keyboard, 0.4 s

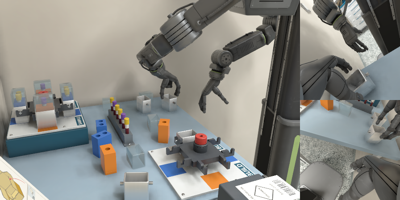R 272 449 1084, 38 90 -22, -92 39 0, 81, tips 13 -10 103, 18 89 104, 3 90 105, -11 90 102, -24 88 86. L 81 403 1098, 0 100 0, -85 0 -53, 59, tips 13 -3 105, 20 -74 105, 5 -75 105, -8 -34 55, -18 -32 50. Base. Camera 1287, 0 36 93, 100 0 0

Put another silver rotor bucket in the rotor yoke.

L> f3 x17 thumb 0 -7 0 index 0 3 0 middle 0 3 0 little 0 -1 0
